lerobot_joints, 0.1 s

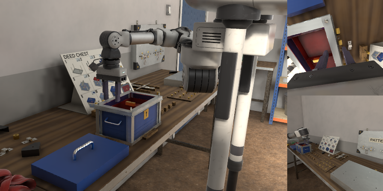R joints 64 104 -78 132 109 -90 159, 578 28 131, -1 0 -100, 100 1 -1, 45. Torso joints 574. Base. Camera -33 864 445, 47 -84 -28, -87 -49 2
{"j1.pos": 64.0, "j2.pos": 103.8, "j3.pos": -78.0, "j4.pos": 132.2, "j5.pos": 108.9, "j6.pos": -89.7, "j7.pos": 159.0, "grip.pos": 40, "t1.pos": 574.4, "forward.pos": 0.0, "left.pos": 0.0, "turn_left.pos": 0.0}

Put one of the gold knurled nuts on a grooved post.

{"j1.pos": 65.4, "j2.pos": 103.8, "j3.pos": -75.1, "j4.pos": 130.6, "j5.pos": 111.0, "j6.pos": -91.5, "j7.pos": 155.4, "grip.pos": 40, "t1.pos": 574.4, "forward.pos": 0.0, "left.pos": 0.1, "turn_left.pos": 0.0}
